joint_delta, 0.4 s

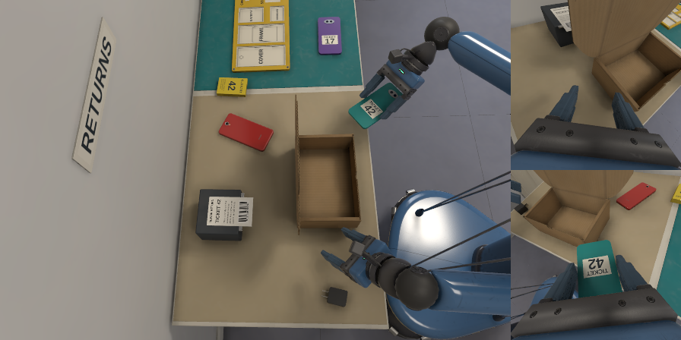R joints 23 -11 108 44 -82 108, 450 -207 112, 48 54 -69, 75 -66 0, 71. L joints 11 -15 109 34 -59 131, 478 183 103, 65 -36 -67, -49 -87 0, 63. Torso joints 766. Base. Camera 540 400 1038, 17 -35 -92, -96 -25 -8

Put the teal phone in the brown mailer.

R431496538528407453490
